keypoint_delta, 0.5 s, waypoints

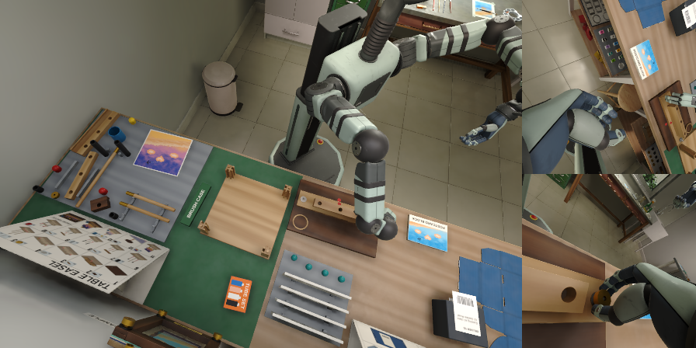R 466 916 236, 0 100 0, 78 0 63, 20, tips 12 21 104, 20 53 105, 6 54 105, -8 34 51. L 752 717 479, -93 28 -26, -34 -91 24, 20, tips 12 -23 105, 18 -55 105, 3 -55 105, -10 -56 102. Base. Camera 962, 3 91 42, 100 -3 0

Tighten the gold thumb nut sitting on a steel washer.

R499499499488501518514501480t500499500i500502500m500501500r500500500 L500500499502505500499496502t500500500i500500500m500501500r500500500 B500500500
